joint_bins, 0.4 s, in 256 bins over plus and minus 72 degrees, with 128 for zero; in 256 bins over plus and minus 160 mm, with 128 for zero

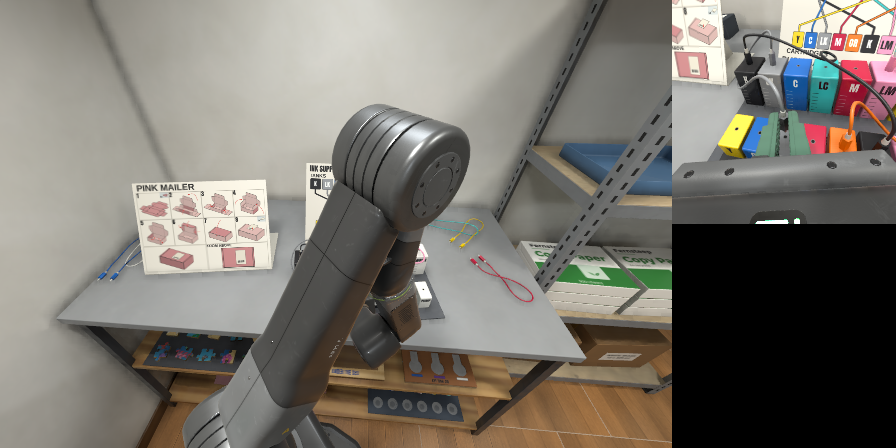R joints 92 41 118 96 64 -157, 252 -330 100, 88 -28 -38, -30 -95 -1, 10. Torso joints 427. Base. Head -38 39. Camera -103 -55 681, 62 -48 -62, -61 -79 0

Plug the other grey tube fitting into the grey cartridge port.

128 132 128 130 128 124 0 128 128 128 128 128 128
